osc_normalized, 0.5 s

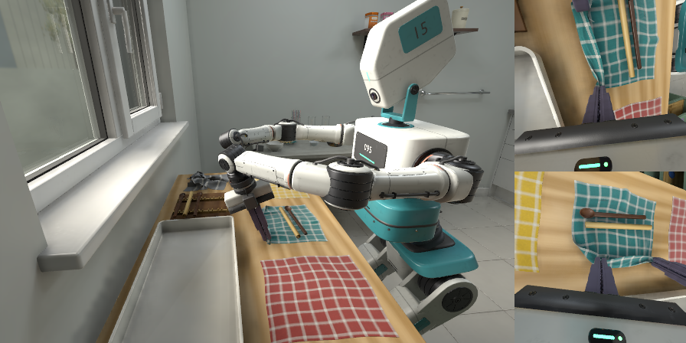R 496 -57 32, -32 26 -91, 7 97 25, 2. L 484 110 30, -33 -4 -94, -94 -2 33, 2. Base. Camera 561 803 485, -7 -94 -34, -100 8 -1

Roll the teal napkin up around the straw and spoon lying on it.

[0.036, 0.002, -0.056, -0.008, 0.024, 0.001, 0.95, 0.030, 0.004, -0.040, -0.006, 0.014, 0.001, 0.96, 0.000, 0.000, 0.000]
